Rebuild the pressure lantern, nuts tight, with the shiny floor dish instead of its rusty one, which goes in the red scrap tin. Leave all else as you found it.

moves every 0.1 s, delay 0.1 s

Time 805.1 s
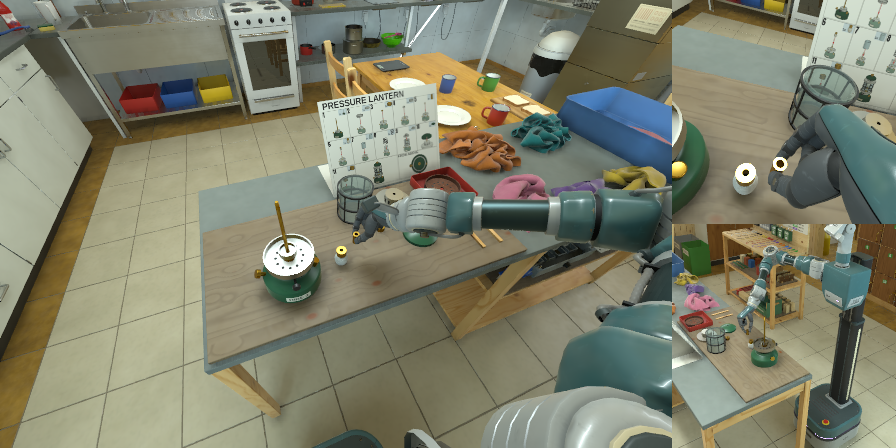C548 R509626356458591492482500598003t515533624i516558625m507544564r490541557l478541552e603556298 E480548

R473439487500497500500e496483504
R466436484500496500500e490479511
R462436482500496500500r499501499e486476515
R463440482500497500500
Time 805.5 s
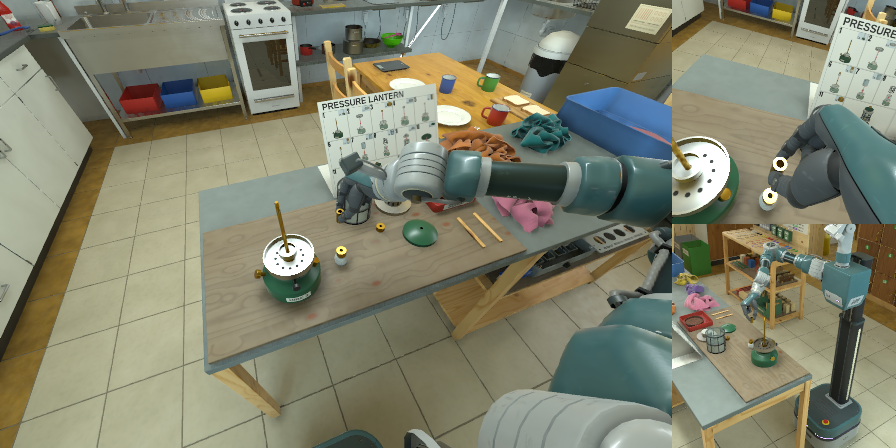C548 R498600350459591491478500598003t515533624i516558625m507545563r490542556l478542551e601549300 E480548

R466444484500497500500
R472454486
R479466490500498500500
R487480493
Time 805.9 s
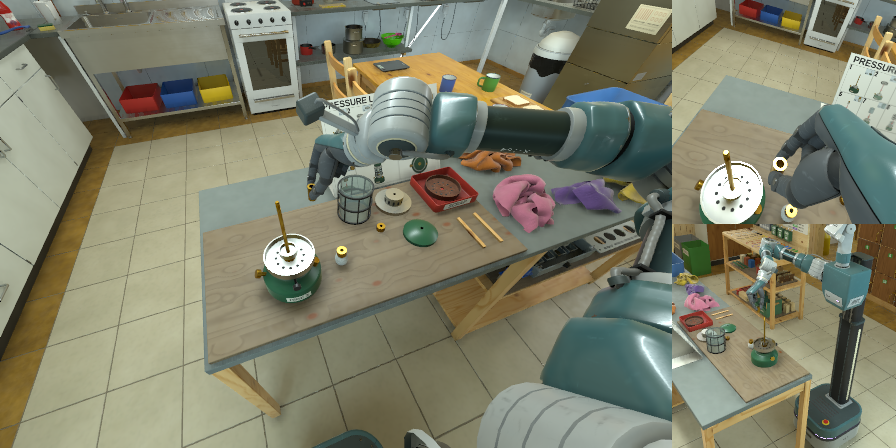C548 R485580344459591490475500597003t515533624i516558625m507545563r490542556l478542551e594539307 E480548

R494491496
hold
hold
hold
hold
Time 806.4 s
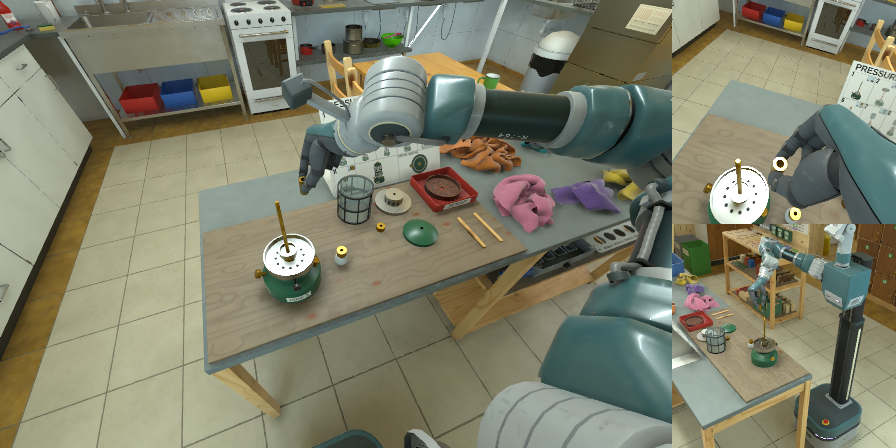C548 R483576343459591489474500597003t515533624i516558625m507545563r490542556l478542551e591537308 E480548

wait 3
R486501494
R473501490e480489514
R467501489500499500500e475487516
R471500491
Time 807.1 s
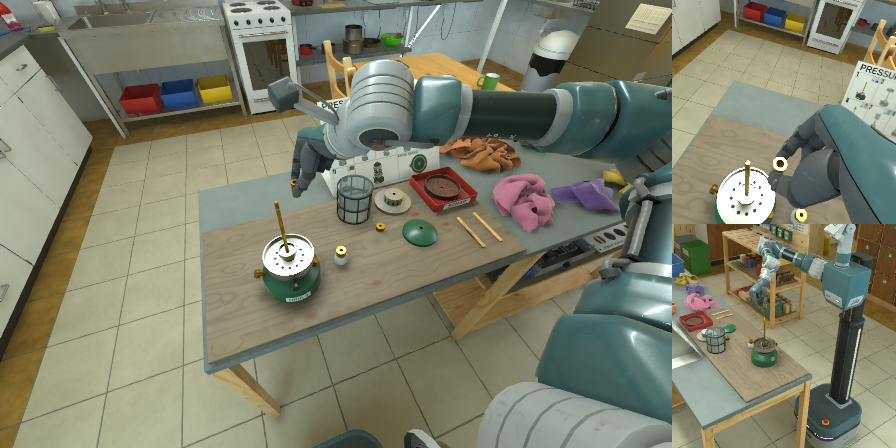C548 R478577342459591489474500597003t515533624i516558625m507545563r490542556l478542551e586535311 E480548

R483503494
R493504498
R499506501
R499506502
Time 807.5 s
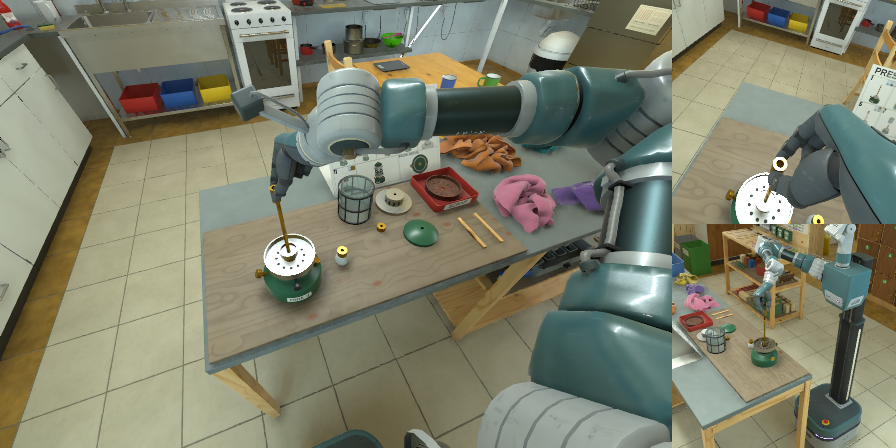C548 R471578340459591489474500596003t515533624i516558625m507545563r490542556l478542551e581532315 E480548

R498506500
R498504498
hold
hold
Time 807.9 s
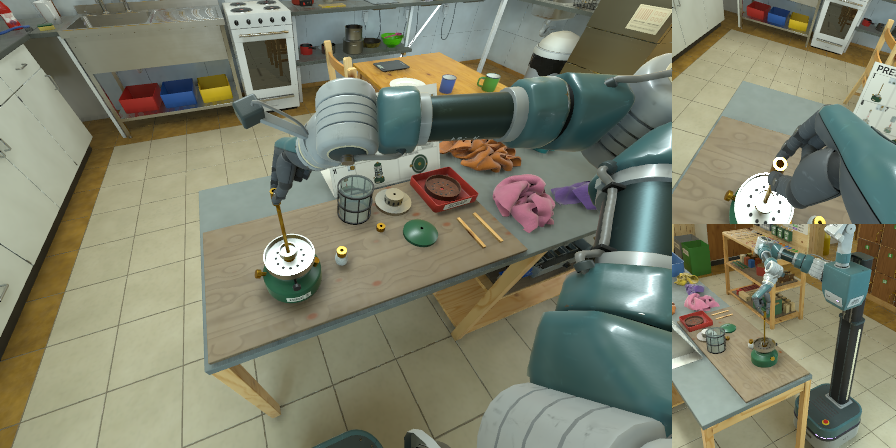C548 R470580340459591489473500596003t515533624i516558625m507545563r490542556l478542551e580533316 E480548

hold
R500511499
R500524499
R500537498
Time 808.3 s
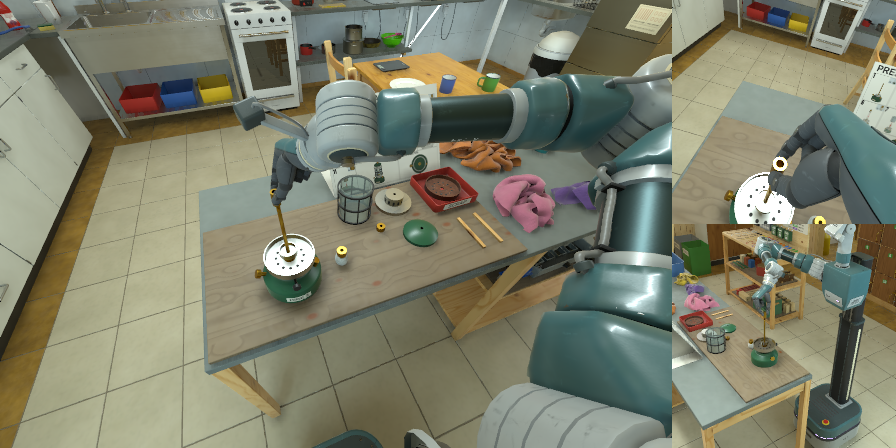C548 R470582340459591489473500596003t515533624i516558625m507545563r490542556l478542551e580534316 E480548

R499544498
R499549498t503513496r500501500e498520506
R499549499
R499543499
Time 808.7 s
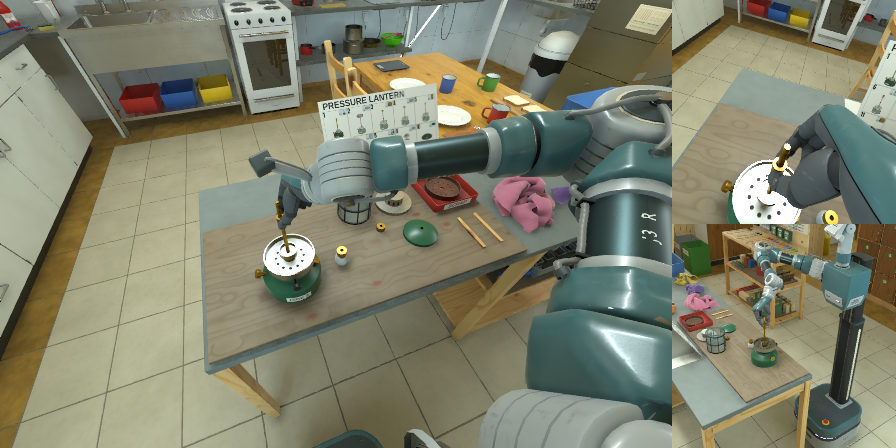C548 R470599340459591488473500596003t515533624i516558625m507545563r490542556l478542551e579542318 E480548

R500537498
R500527498
R499518498t501510497i501492498
R499511499t500503499i500497499
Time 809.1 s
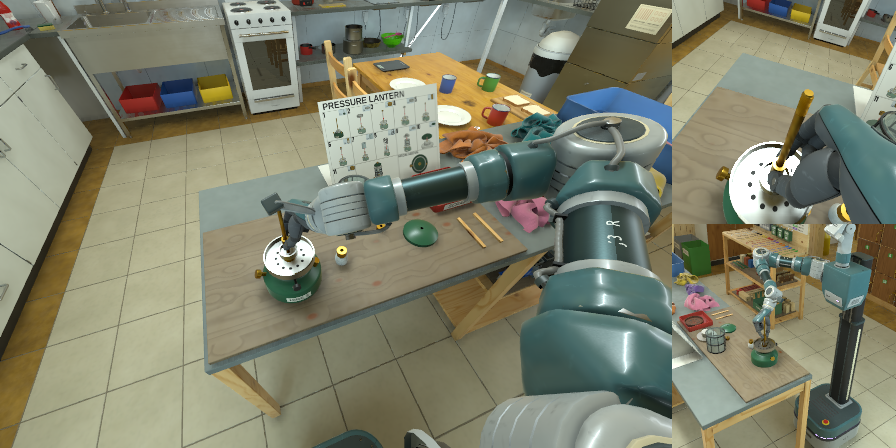C548 R471615340459591488473500596003t516533624i516558625m507545563r490543556l478542551e577550320 E480548

R499506499t500499500i500501500
R499503499t500498500
Rt501498500i500501500
Rt501498500i500502500
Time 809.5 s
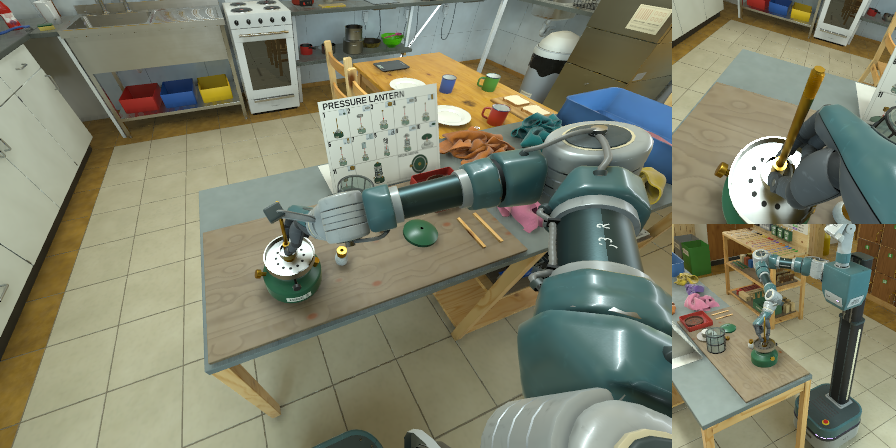C548 R470618340459590489473500596005t515532624i516559625m507545563r490543556l478542551e577552321 E480548

Rt500495500i499507500m500500502r500499501l500499501
Rt499494500i499508500m500500504r500500503l500500503
R505494500i499507500m500499504r500499504l500499504
R514487503t499499500i500502500m500499507r500497504l501497504
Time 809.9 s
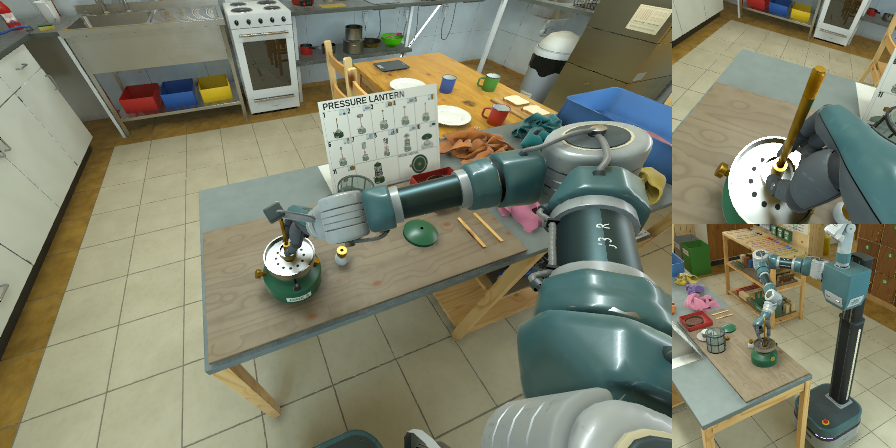C548 R470618340459590489473500596013t516527624i515565625m507545565r490542557l478541552e577552321 E480548

R524483507t500495500i500505500m500500504r500498506l501498505
R530486510t500494500i500506500m499501504e530492479
R535502513m500500502e531498477
R539525516m500500502r500500502l500500502e527509478
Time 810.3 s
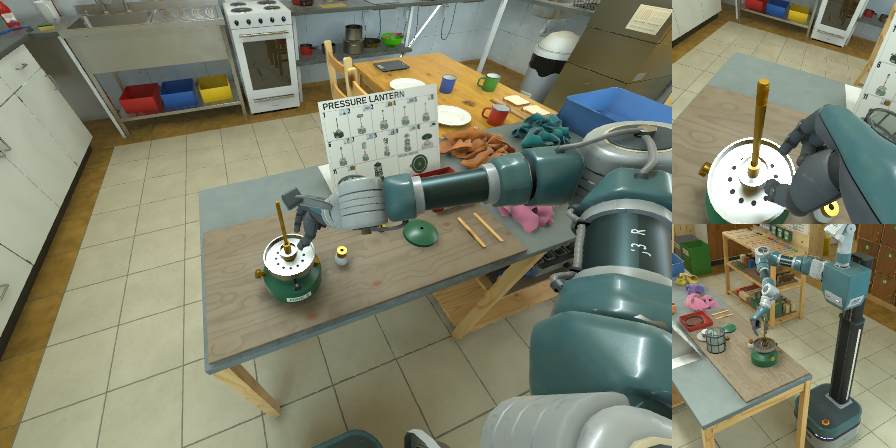C548 R479613343459590489474500596021t515522624i515571625m507544571r490540564l479539558e586549315 E480548

R540540516m500500502e523516480
R538543515m500500502e517515484
R530535512
R522525508
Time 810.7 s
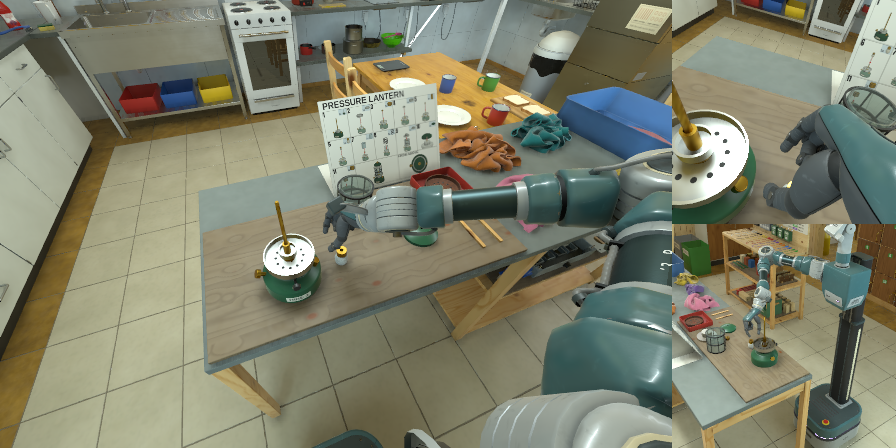C548 R495626350459590488473500596025t515519624i515574625m506544573r490540566l478539560e595553307 E480548

R512514504
R505506501
hold
hold
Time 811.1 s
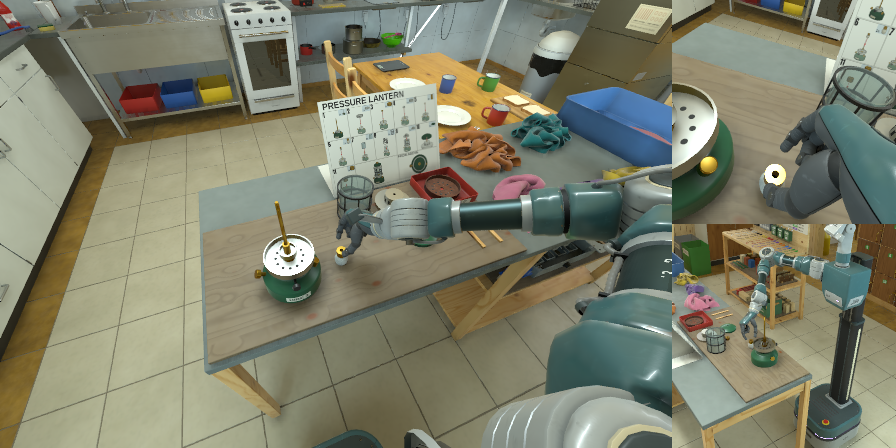C548 R501633353459590489473500596025t515519624i515574625m507544574r490540566l478539560e597556305 E480548

hold
hold
R499506498
R499513498t500502500i500498500
R499517498t500508500i500492500
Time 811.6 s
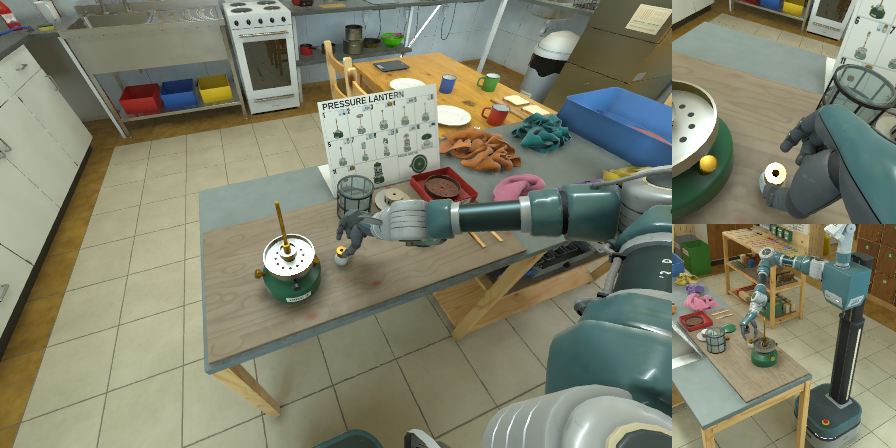C548 R501635353459590489473500596025t515519624i515574625m507544574r490540566l478539560e597556305 E480548

R499515499t500511500i500489500
R500509499t500510500i501489500
Rt500499500i500499500
Rt500504499i501495499m500500499r500500499l501500499
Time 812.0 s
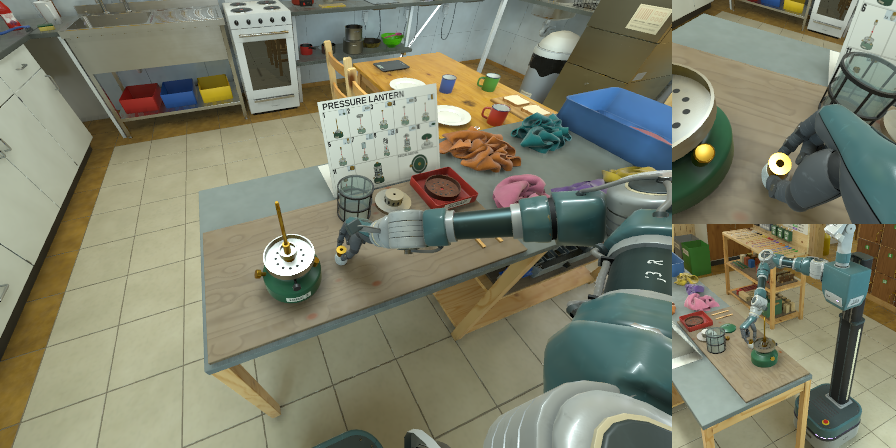C548 R501640353459590489473500596011t515528624i515565626m507544574r490540566l478539560e596559306 E480548

Rt501510497i501490497m500500497r500500497l501500497
Rt501514497i502486496
Rt501513497m500500497r500500497
Rt501513497m500500497r500500497l501501497
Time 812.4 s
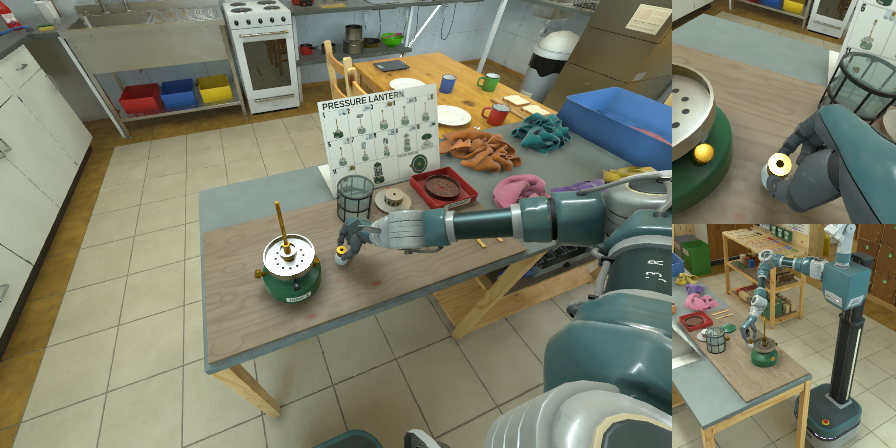C548 R501640353459590489474500596010t515529624i516563625m507544571r490540563l479539557e596559306 E480548

Ri502487496m500500497
R499499499m500500497r500500497
Rm500500497r500501497l500500498
hold
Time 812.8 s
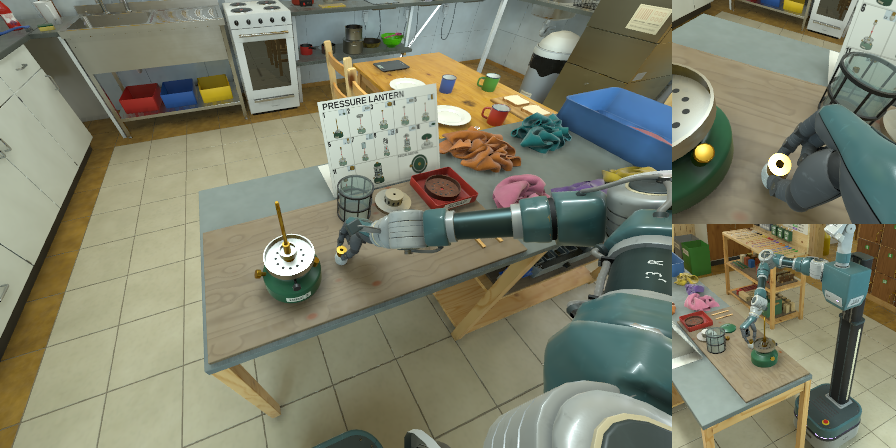C548 R501640353459590489474500596010t515529624i516563625m507544568r490540560l479540554e596559306 E480548

R500499499m500500497r500501497l500500498
hold
Rm500500497r500501498l500501498
R499493499
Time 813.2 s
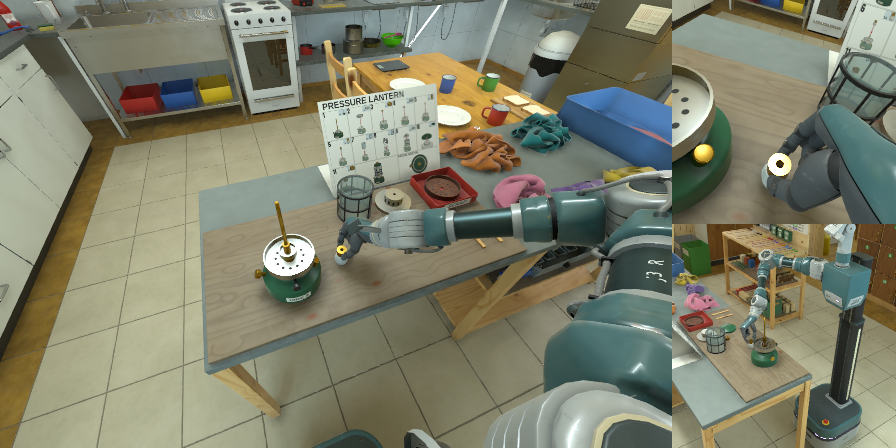C548 R501640353459590489474500596010t515529624i516563625m507544565r490541557l479540552e596559306 E480548

R499482499
R497468497m500501499r499502499l500501499
R494457495
R490447492
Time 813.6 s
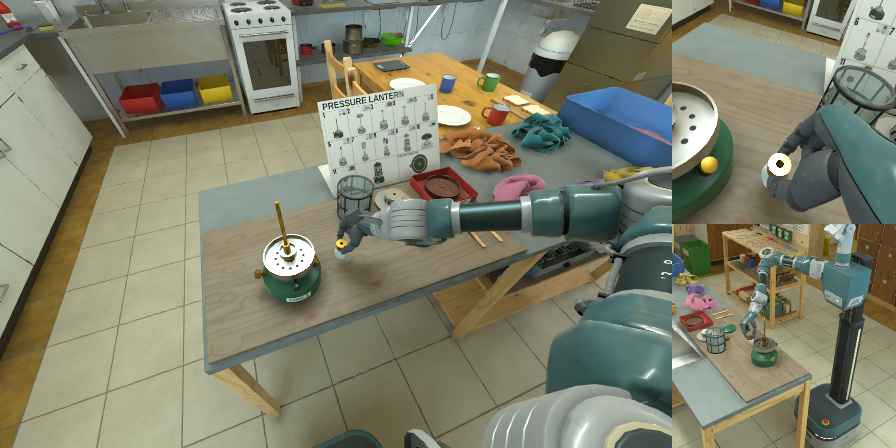C548 R501631352459590489474500596010t515529624i516563625m507545563r490543556l478541551e597556305 E480548

R485441489e502479496
R481437487e499477499
R479436486e495476502
R480435486
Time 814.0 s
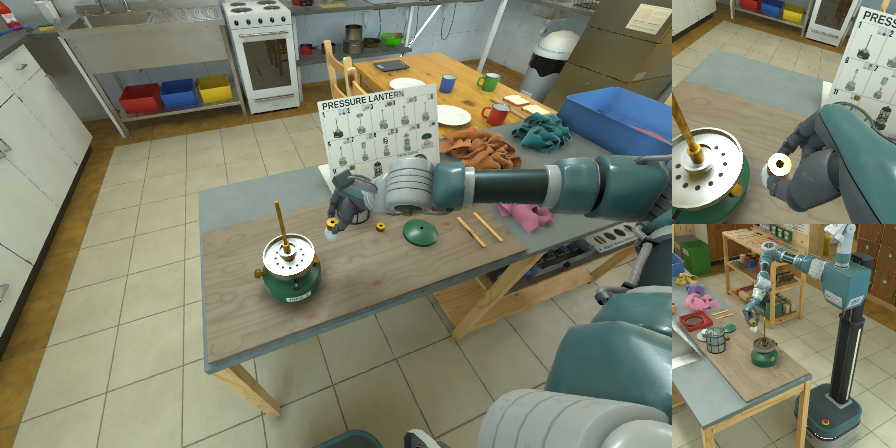C548 R495607349459591489474500596010t515529624i516563625m507545562r490543555l478542550e598548303 E480548

R480436486
R482439487
R483445488
R486456490
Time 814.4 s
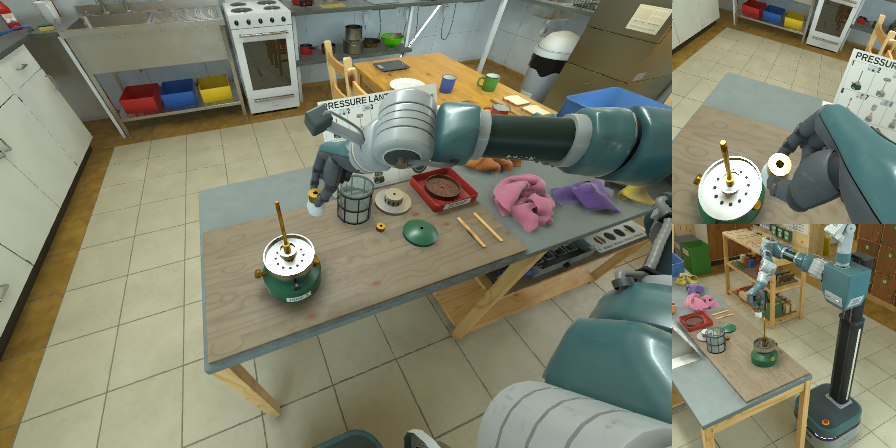C548 R487581344459591489474500596010t515529624i516563625m507545562r490543555l478542550e595539305 E480548

R490468492e493484501
R494481495t502513496i501488496
R497491498
hold
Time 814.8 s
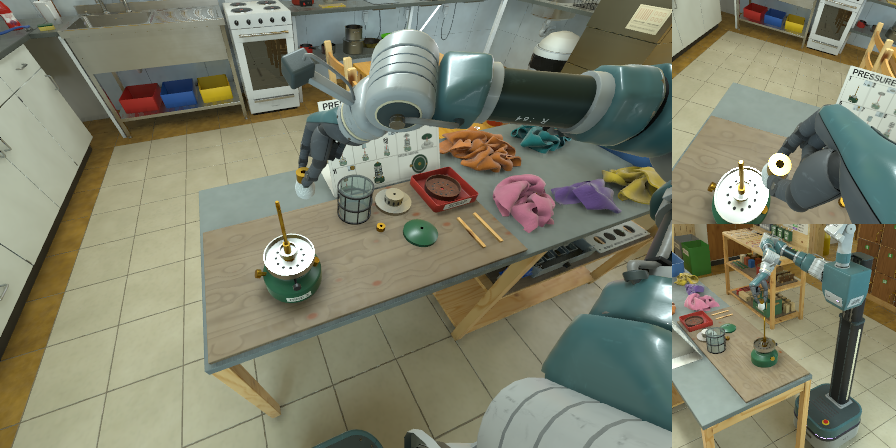C548 R484570341459591489474500596010t515529624i515563625m507545562r490543555l478542550e592532306 E480548

hold
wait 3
R499500497
hold
R499500498
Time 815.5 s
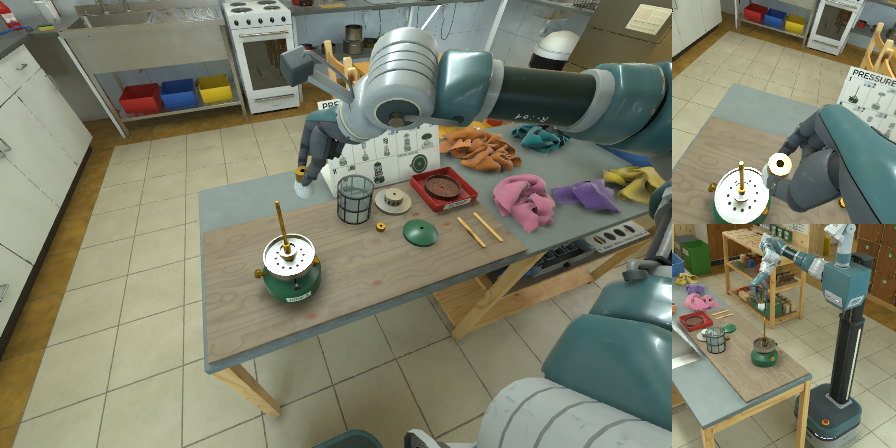C548 R484570341459591489473500596010t515529624i515563625m507545562r490543555l478542550e592532306 E480548

hold
hold
R486500497
R472501495
R465501495
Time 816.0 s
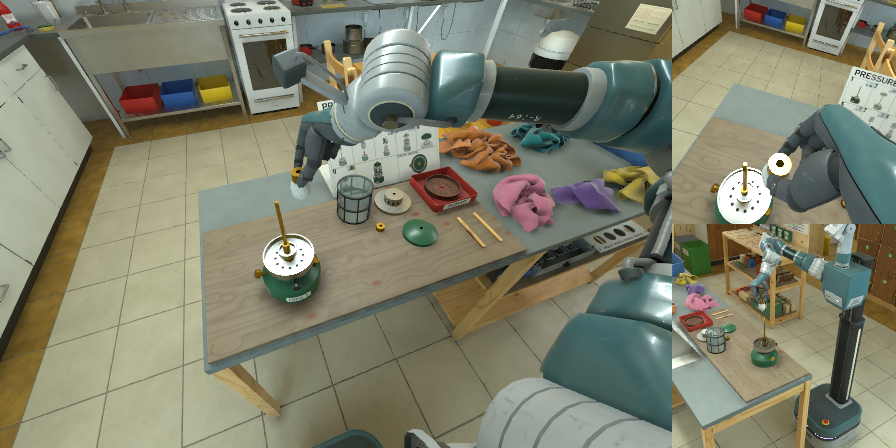C548 R480570341459591489473500596010t515529624i515563625m507545562r490543555l478542550e590531307 E480548

R469501495
R482502497
R494504499
R499505501
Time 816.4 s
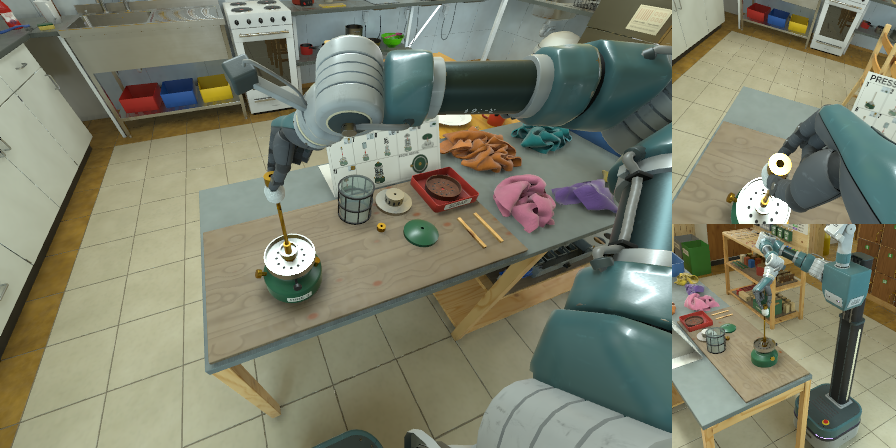C548 R471571340460591489473500596010t515529624i515563625m507545562r490543555l478542550e581527313 E480548

R499506501
R498506500
R499504499
R500502498
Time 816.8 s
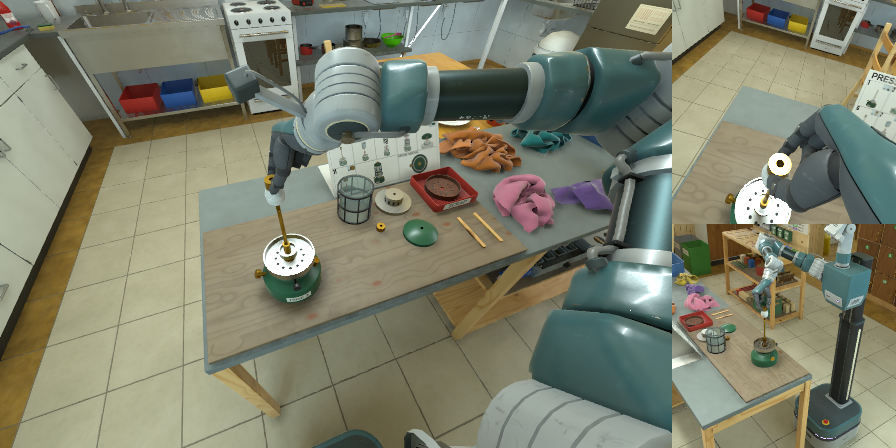C548 R470574341459591489473500596010t515529624i515563625m507545562r490543555l478542550e580528314 E480548

R500500498
hold
hold
R499512498e500502501
R499526499e500508503
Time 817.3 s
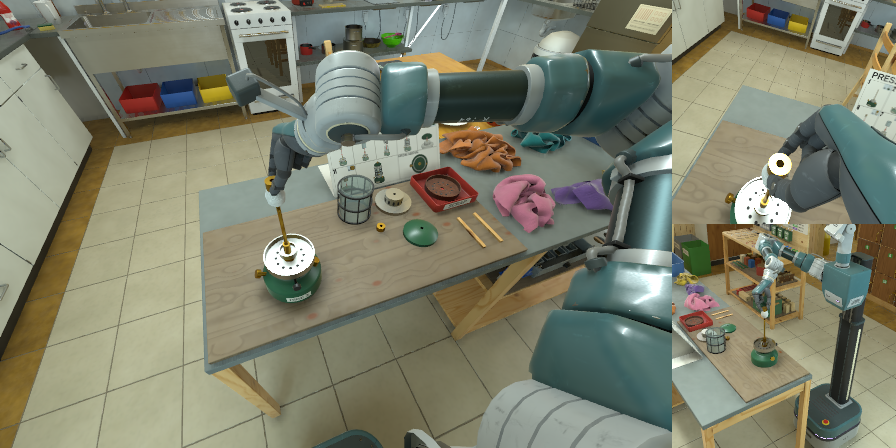C548 R470574340459591489473500596010t515529624i515563625m507545562r490543555l478542550e580528314 E480548

R499541499e499516506
R500547499e498520507
R500547498
R499541498
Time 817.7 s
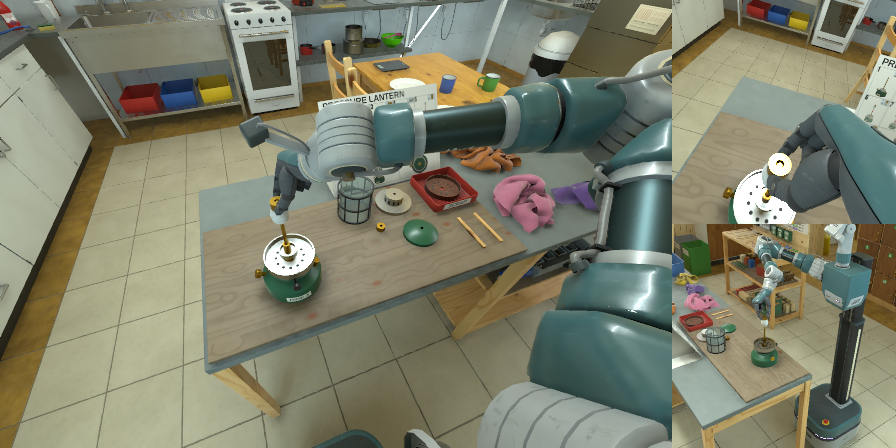C548 R470589341459591489473500596010t515529624i515563625m507545562r490543555l478542550e579533316 E480548

R499531499
R499520499t501510498i501490498
R500512499t500503499i500497499
R499507499t500499500i500501500
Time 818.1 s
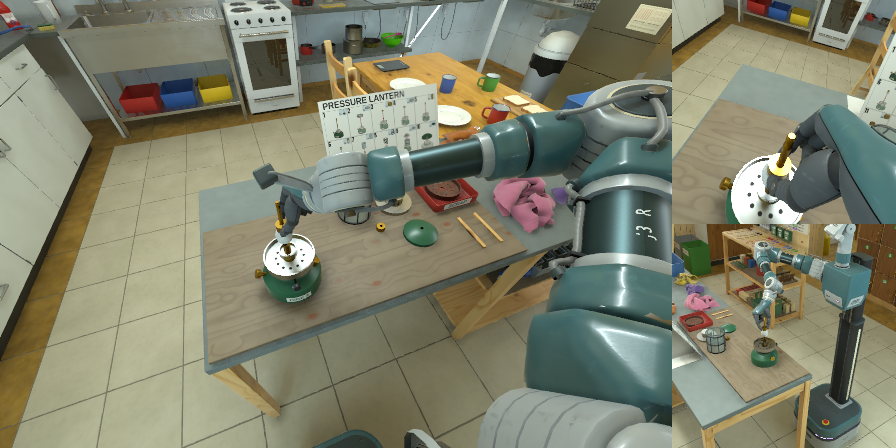C548 R470602340459591489473500596010t515529624i515563625m507545562r490543555l478542550e578540319 E480548

R499503499t500499500i500501500
Rt500499500i500502500
Rt500498500i500502500
Rt500494500i500506500m500500502r500499501l500499501
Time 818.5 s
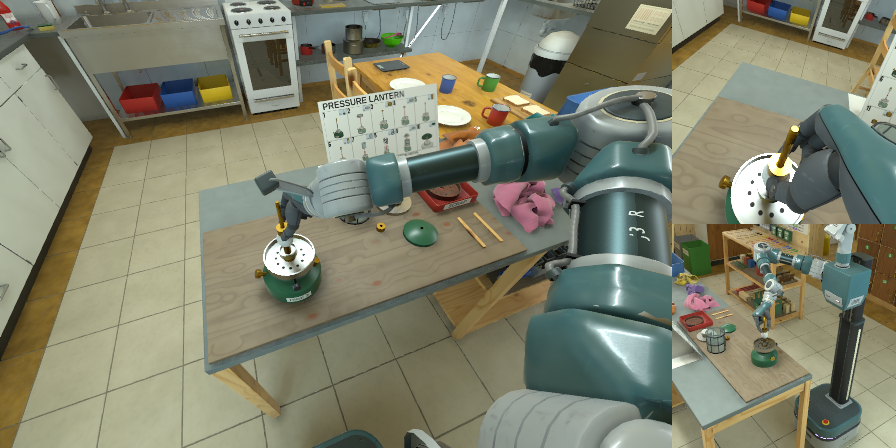C548 R470604340459591489473500596013t515527624i515565625m507545562r490543555l478542550e578541319 E480548

Rt500492500i500508500m500499506r500499502l501497503
R502497499t500494500i500507500r500498506l500499504
R507493501m499500506r500499504l501499503
R510490502i500502500m499500506r500498507l501500506
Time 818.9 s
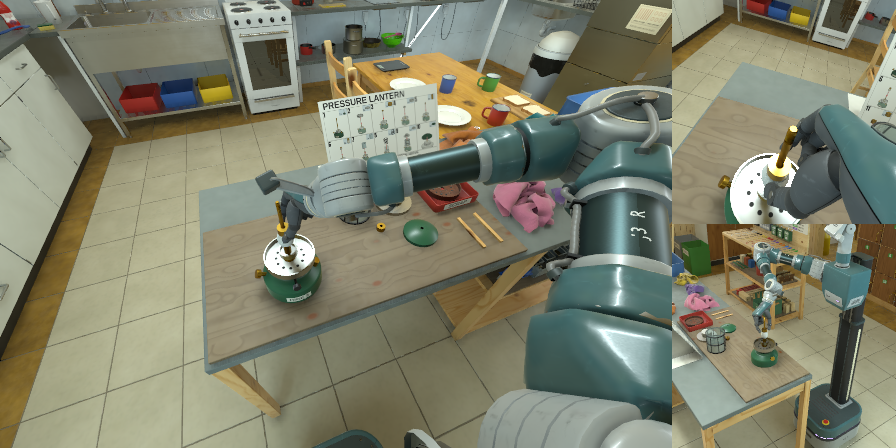C548 R471604340459591489473500596023t515520624i515572625m507544567r490542558l478539553e578541319 E480548

R509490502r500499505
R506492501m500499504r500499505
Rr500500502l500500502
hold
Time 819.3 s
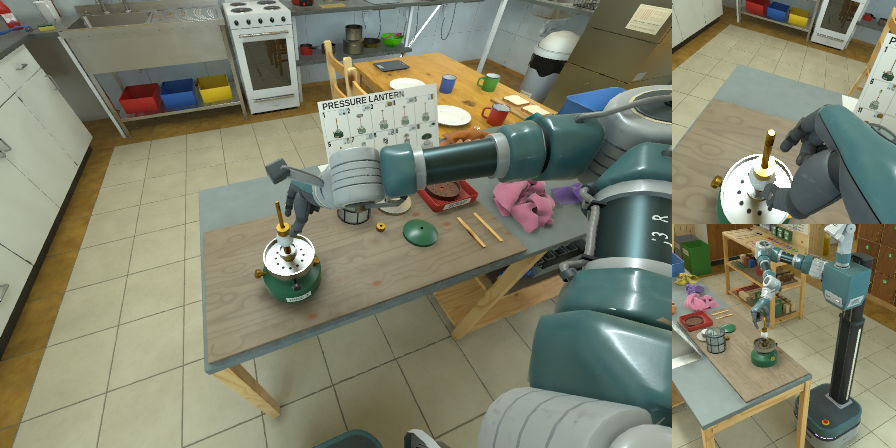C548 R474600342459591489473500596025t515519624i515575625m506544573r490540565l479539559e582540316 E480548

hold
Rt500499501i500501501m500500501
Rt500493502i501509502m499501512
Rt500482501i504519501m499512532
Rt500474499i504523499m498542547
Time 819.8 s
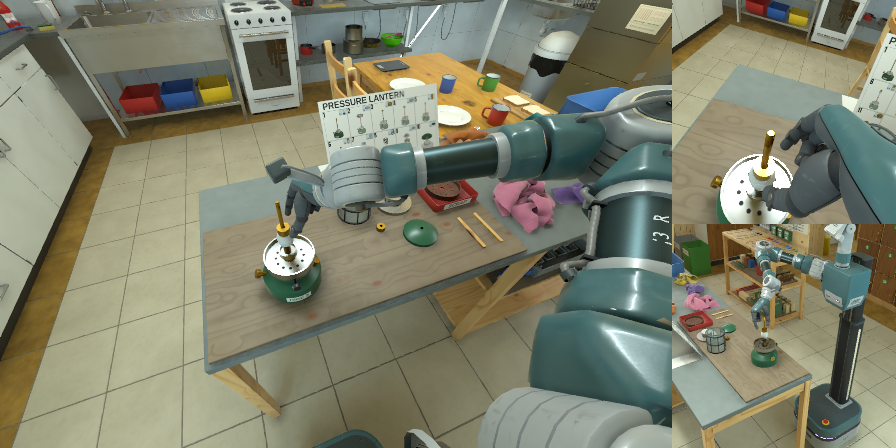C548 R474600342459591489473500596028t515517625i515577626m506543577r490540566l478539560e582540316 E480548

Rt501476497i506521497m500555538
Ri505513498m501550518
Rm502529503
Rm501512499
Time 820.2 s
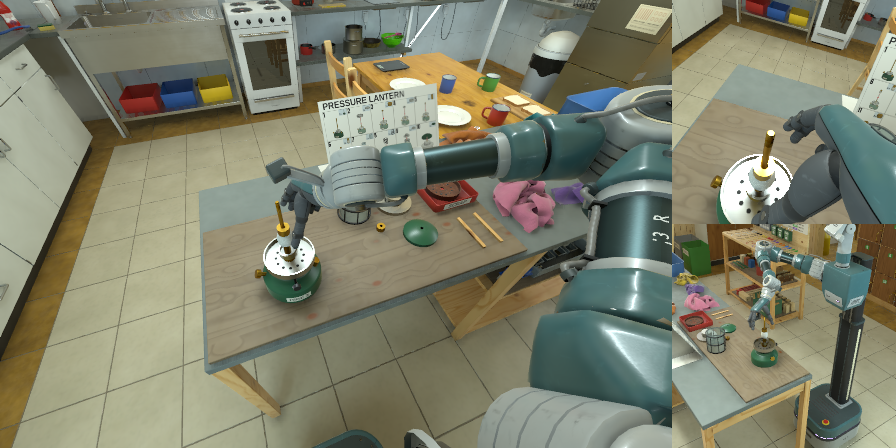C548 R474600342459591489473500596096t515489623i523605624m505599626r490540566l478539560e582540316 E480548

hold
R500500499501501500500t499508501i500495501m500498499
R505503506502503498500t499514502i500490501m500492500
R511506513504505496500t500517501i500486500m500488500
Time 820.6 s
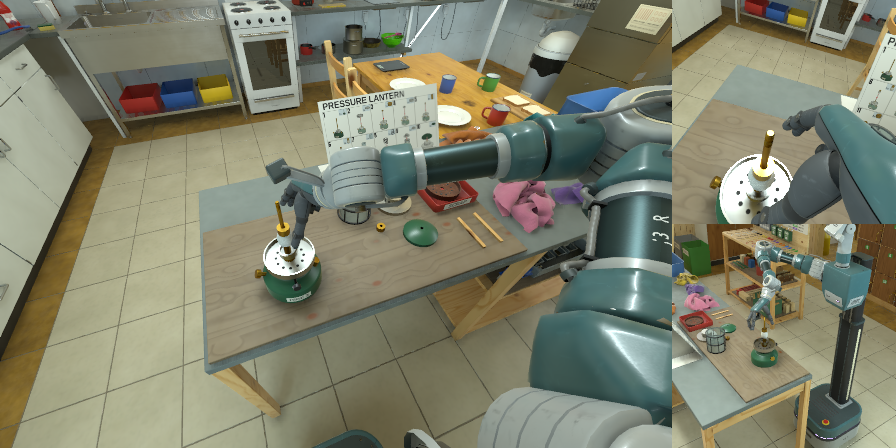C548 R475600342459591490474499597096t515492624i523602625m506605625r490540566l478539560e582540316 E480548

R516509520506507494500t500514500i501488500m500487500e502500499
R519510522507508493500t500512500i501489500m500488500
R519510524507508493500t500513500i500487500m500488500
R519511524507509493500t500515500i500488500m500488500
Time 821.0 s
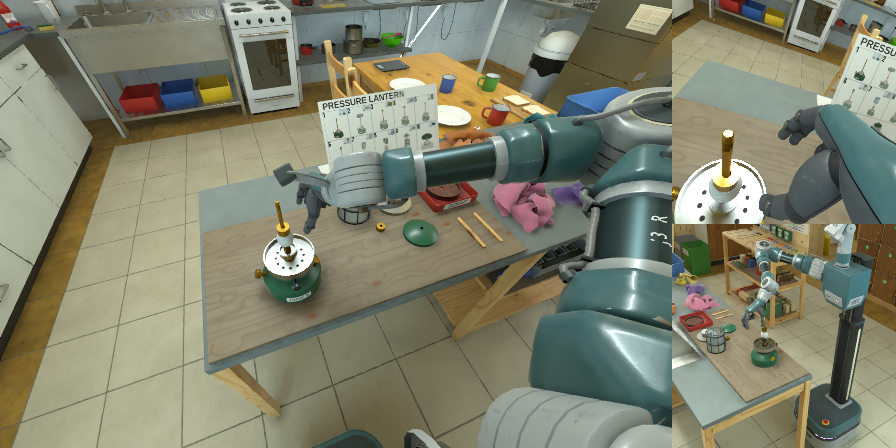C548 R481604350465594499482494598066t515508624i524588625m506591625r490540566l478539560e583541316 E480548

R519511524507509493500t500513500i500488500m500488500
R519511524507509493500t500510500i500488500m500488500
R519511524507509493500t500508500i500488500m500488500
R519511524508509492500t500502500i500495500m500488500
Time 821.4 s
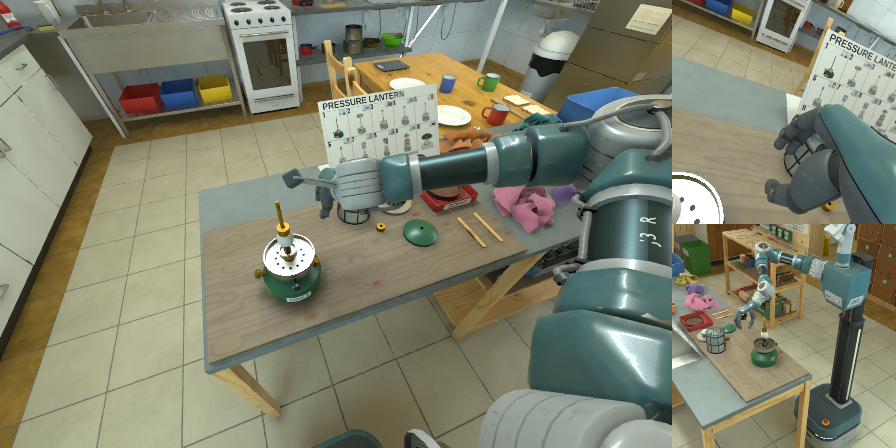C548 R490609363476596514495485599032t515525624i524570625m506574625r490540566l478539560e582543317 E480548

R518511524508508492500t500503500i500496500m500495500e493502505
R518511524507508493500t500499500i500499500
R519511524507509493500t500504499i500496499m500500499l500500499
R519512524507509493500t500501500i500499500m500498500l501500500
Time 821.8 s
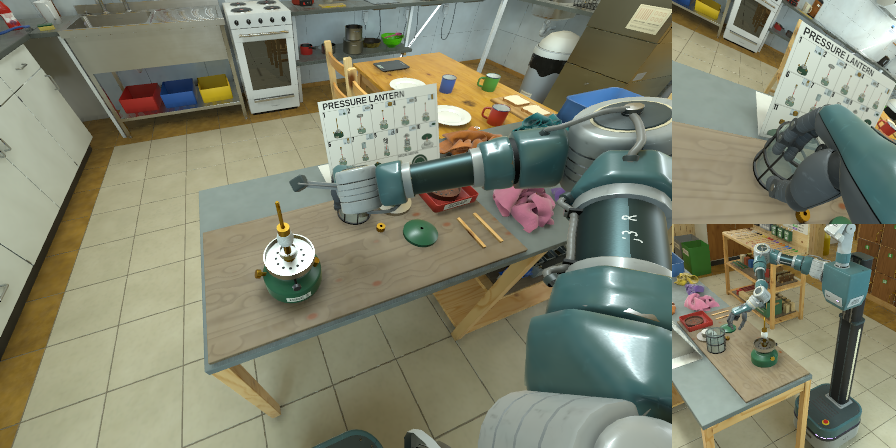C548 R499614374489596525505475597024t515527624i524565625m506567625r490540566l478539560e580544318 E480548

R518511525508509493500t500503500i500499500m500499500
R518511524507509493500t501507498i499497499m500497499r500500498l500500498
R516509521506507494500t500501500i499500500m500499500r500500501l500500501
R513507516505506495500t500498500i500501500r500500501l500500501
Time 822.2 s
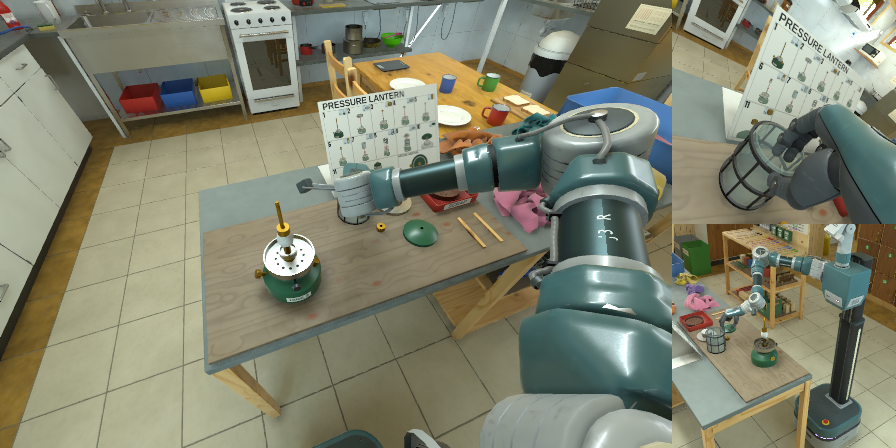C548 R507619385502594535513465593016t516533623i523562625m506564624r490540565l479539559e576547321 E480548

R507504508r500500501l500500501
R502501502502501498500
hold
hold
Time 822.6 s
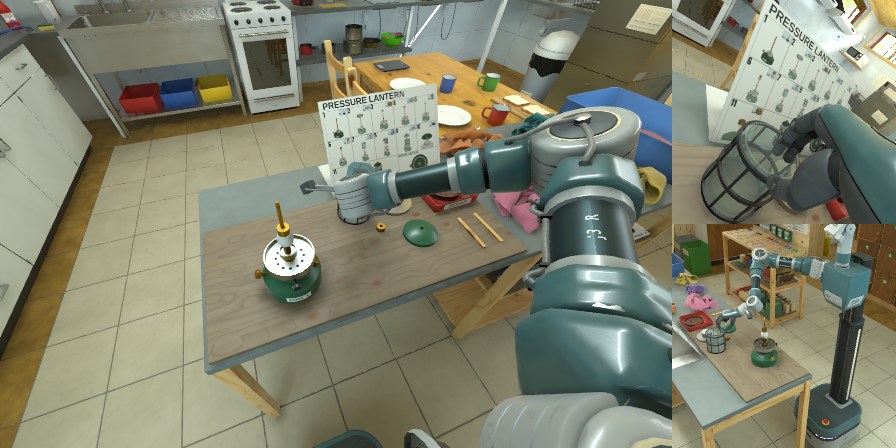C548 R510621388506592538516461591020t515529624i524564625m506564625r490540566l478539560e574549322 E480548

hold
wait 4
R496507499500505501500
R494515499500508501500
R494519499500507500500
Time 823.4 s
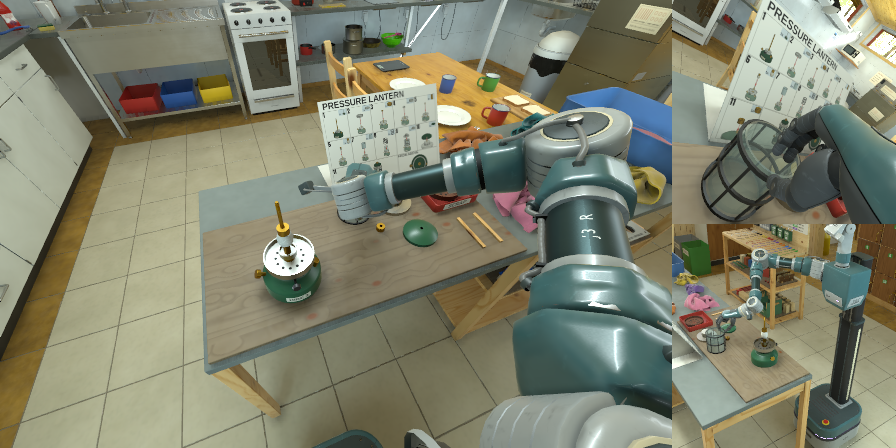C548 R510621388507592539518461590020t515529624i524564625m506564625r490540566l478539560e572549323 E480548

R498517499t500499500i500498500m500498500
R500510499i500496500m500496500
R501503500m500496500
R500499501i500496500m500496500
